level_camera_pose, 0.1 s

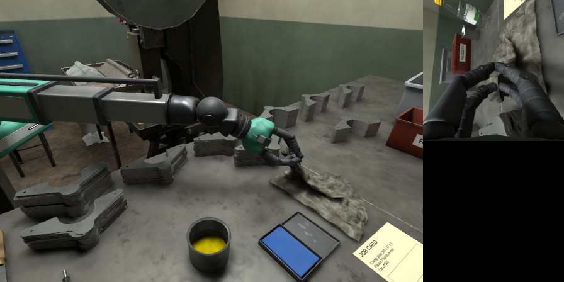R 215 350 511, 88 47 -6, -46 82 -35, 0, tips 18 -2 147, 18 7 148, -18 16 145, -18 1 144. Camera 1220, 0 52 86, 100 1 0
R554587378588547494454582465000t500500500i500500500m500500500r500500500

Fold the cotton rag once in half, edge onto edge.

Rt500528482i500460471m500468483r500530478
